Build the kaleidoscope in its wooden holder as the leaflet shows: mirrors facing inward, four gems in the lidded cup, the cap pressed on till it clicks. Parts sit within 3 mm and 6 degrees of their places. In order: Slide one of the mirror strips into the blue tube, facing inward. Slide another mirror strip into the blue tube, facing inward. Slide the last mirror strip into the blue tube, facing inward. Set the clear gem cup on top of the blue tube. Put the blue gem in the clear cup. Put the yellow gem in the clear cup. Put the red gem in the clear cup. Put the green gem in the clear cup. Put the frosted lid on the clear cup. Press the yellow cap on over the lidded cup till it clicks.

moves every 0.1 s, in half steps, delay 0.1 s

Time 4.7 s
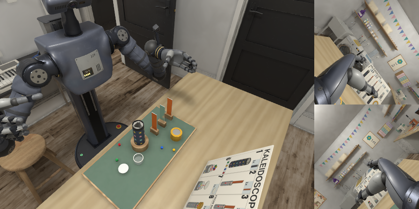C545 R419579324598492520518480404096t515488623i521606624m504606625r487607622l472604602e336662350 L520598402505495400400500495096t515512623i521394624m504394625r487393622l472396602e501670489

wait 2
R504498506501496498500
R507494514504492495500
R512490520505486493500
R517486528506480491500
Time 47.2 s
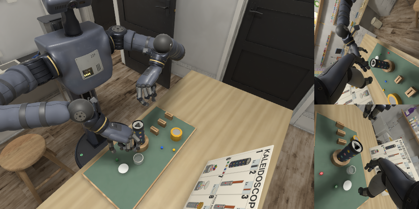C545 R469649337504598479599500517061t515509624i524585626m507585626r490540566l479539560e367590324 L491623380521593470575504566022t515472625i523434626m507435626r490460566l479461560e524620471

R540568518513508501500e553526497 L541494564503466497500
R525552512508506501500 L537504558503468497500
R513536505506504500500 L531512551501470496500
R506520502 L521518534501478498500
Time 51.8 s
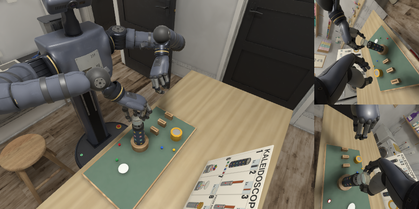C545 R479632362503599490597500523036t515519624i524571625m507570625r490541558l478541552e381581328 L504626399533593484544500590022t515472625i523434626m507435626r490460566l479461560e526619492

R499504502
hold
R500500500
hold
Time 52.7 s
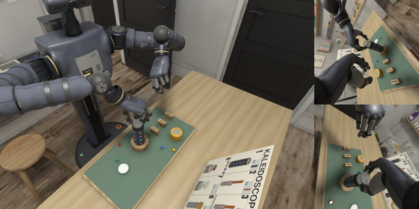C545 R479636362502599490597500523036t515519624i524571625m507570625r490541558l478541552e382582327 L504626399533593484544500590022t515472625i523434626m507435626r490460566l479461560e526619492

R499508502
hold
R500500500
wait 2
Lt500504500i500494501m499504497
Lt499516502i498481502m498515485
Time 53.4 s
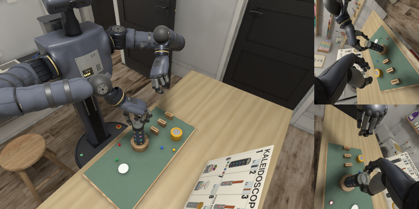C545 R479637362503599490597500523036t515519624i524571625m507570625r490541558l478541552e382582327 L504626399533593484544500590022t515472625i523434626m507435626r490460566l479461560e526619492

Lt500530501i497468501m499521468
Lt500534498i493468497m501517456
Lt501526496i494478495m501508468
Li495491497m501500482
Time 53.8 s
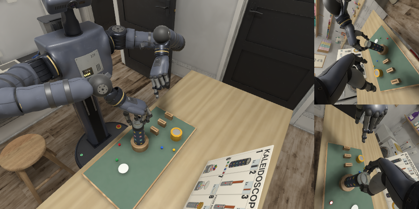C545 R479637362503599490597500523036t515519624i524571625m507570625r490541558l478541552e382582327 L504626399533593484544500590059t515503625i518402626m506457586r490460566l479461560e526619492

Li498494498m500499493
hold
hold
hold
Rt501506499i499497499m499497499r500501500 Lt500491501i500504501
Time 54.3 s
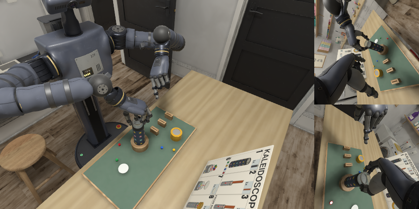C545 R479637362503599490597500523036t515519624i524571625m507570625r490541558l478541552e382582327 L504626399533593484544500590072t515512623i515394624m506456574r490460566l479461560e526619492

Rt500502500i500499500m500499500 Lt500484501i500511502
Rt500499500i500501500m500501500r500499500 Lt500484498i500511501
Rt500498500i500502500m501502500r500499500 Lt500487493i500514496
Rt500497500i500504500m500504500 Lt500488485i500511491
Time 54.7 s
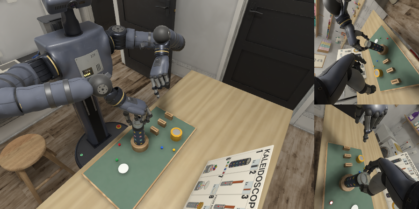C545 R479637362503599490597500523039t515518625i524572625m507571625r491541558l478541552e382582327 L504626399533593484544500590050t515496623i515406625m506456574r490460566l479461560e526619492

Rt500496500i500505500m500505500 Lt500490485i500514482
Rt500494500i500508500m500509500r500500502l500499503 Lt501489489i501511486
Rt500496500m500507500r500499506l500499504 Lt501488495i501510491
Rt500498500l500499503 Li501510498
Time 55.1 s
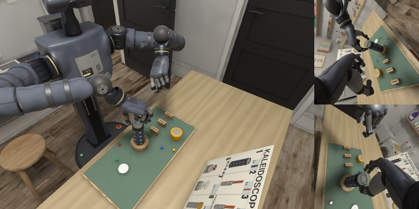C545 R479637362503599490597500523050t515513625i524578625m507578625r491541559l478540554e382582327 L504626399533593484544500590027t516482607i516423608m506456574r490460566l479461560e526619492

Lt501496500i501505500
Rr500500502l500500502 Li500505500
Rr499500502l500500503 Lt500501500i500502500
Rl500500502
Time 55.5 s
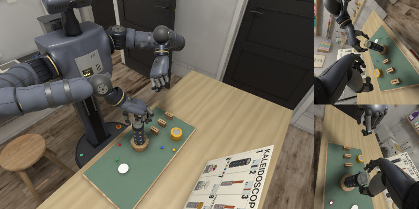C545 R479637362503599490597500523054t515512625i524581625m507581625r491540564l478540557e382582327 L504626399533593484544500590017t517476607i517431608m506456574r490460566l479461560e526619492

Rr500500502l501500502
Lt500498499i501504499m500500498r500500499l500500499
Lt500499500i500501500m501500500r500501500l501500500
Lt500497499i500503499m500500499r500500499l500500499
Lt500499500i499499500m500500501r500500501l500500501
R500496500
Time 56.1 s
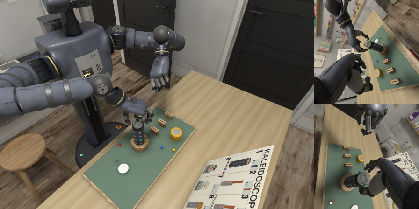C545 R479637362503599490597500523054t515512625i524581625m507581625r490540566l479540559e382582327 L504626399533593484544500590015t517475606i517434607m507456574r490460566l479461559e526619492

R500478500 Li500498501
R499458497498498499500 L501502496
R493448484494498498500 L506510479
R485448466490498498500 L511524455499498497500
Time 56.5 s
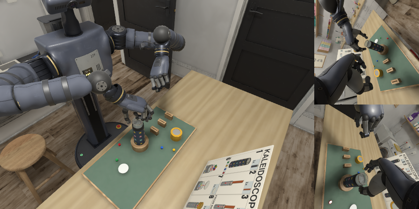C545 R479632362503599490597500524054t515512625i524581625m507581625r490540566l479540559e381581328 L504626399533593484544500590014t517474606i517432608m506456574r490460566l478461560e526619492

R478458442488498497500e461492500 L514538432499496497500
R471468422486498497500e451500498 L518548417499496497500
R466478411484498496500e448510495 L518556412499496497500
R466486413484496496500e451516493 L514562415499496497500
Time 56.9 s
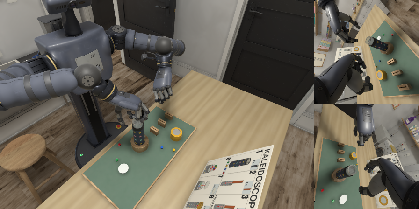C545 R475623350505598481597500525054t515512625i524581625m507581625r490540566l479540559e373579328 L508634386535592484542500591015t517474606i517432608m506456574r490460566l478461560e525623481

R466492413484496496500e453520494 L512568421497496497500
R468500414484498496500e457522496 L509572424497496497500
R470510419484498496500e463526496 L499580431497496497500
R472518429486498497500e467524497 L492586439497496497500
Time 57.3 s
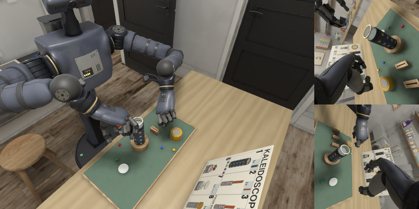C545 R467621330510595470596499528054t515512625i524581625m507581625r490540566l479540559e362584326 L511649368537592485539500592015t517474606i517432608m506456574r490460566l478461560e522629469

R481522451490498498500 L485588455497496497500
R491524473492498499500 L481582473497496497500
R497516490 L481564488499496497500
L484542498
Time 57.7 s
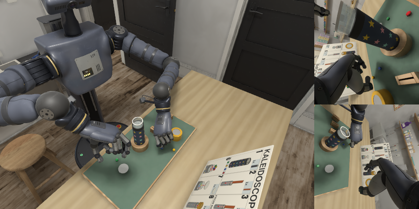C545 R463625317512592462596500530054t515512625i524581625m507581625r490540566l479540559e357588325 L508668357539591485536500593015t517474606i517432608m506456574r490460566l478461560e517638462

L491522501
L496510500498500499500
hold
hold
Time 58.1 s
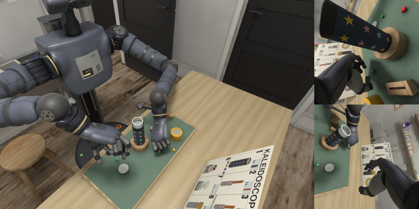C545 R463626317512592462596500530054t515512625i524581625m507581625r490540566l479540559e356589325 L506674357540590485535500594015t517474606i517432608m506456574r490460566l478461560e516642462

hold
hold
L500512500
L498524499
L496526500
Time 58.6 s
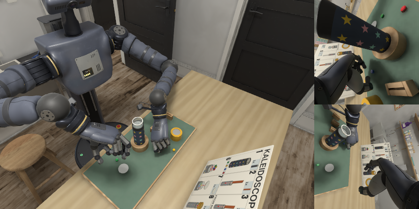C545 R463626317512592462596500530054t515512625i524581625m507581625r490540566l479540559e357589325 L506675357540590485535500594015t517474606i517432608m506456574r490460566l478461560e515642462

L497520501
L500512500
hold
L500500500
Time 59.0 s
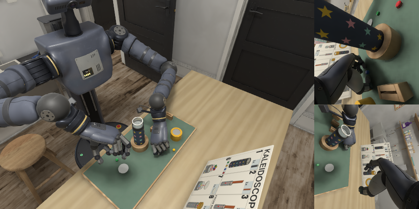C545 R463626317512592462596500530054t515512625i524581625m507581625r490540566l479540559e357589325 L506679356540590485535500594015t517474606i517432608m506456574r490460566l478461560e515644462

hold
Lt501496500i500504500
Li501505500
Li500505500
Lt500497500i500505500
Li500505500
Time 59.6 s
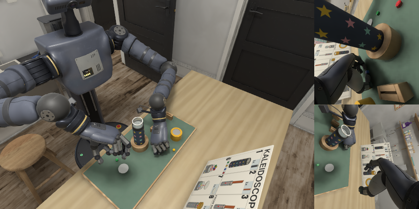C545 R463626317512592462596500530054t515512625i524581625m507581625r490540566l479540559e357589325 L505679356540590485535500594009t518471606i518437608m506456574r490460566l478461560e514644462

Lt500498500i501505500
Lt500498500i501506500
Lt500497500i501505500
hold
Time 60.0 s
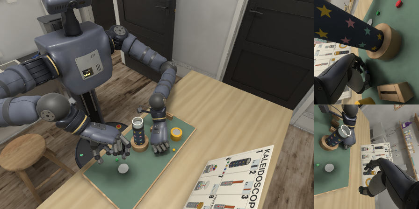C545 R463626317512592462596500530054t515512625i524581625m507581625r490540566l479540559e357589325 L506679356540590485535500594004t518468606i519442608m506456574r490460566l478461560e515644462

Lt500499499i500502498m500500499r500500499l501500499
L502498501m500500497r500500497l501500497
L509482499
L519460495t501497499i501503499m500500497r500500497
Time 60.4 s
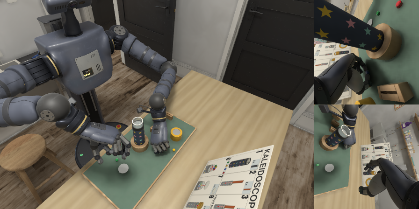C545 R463626317512592462596500530054t515512625i524581625m507581625r490540566l479540559e357589325 L506679356540590485535500594002t517468606i519444608m506456573r490460565l479461559e515644462

L531440493m500500497r500500497l500499498
L533424492
L519414495501500503500e514448486
L498408499
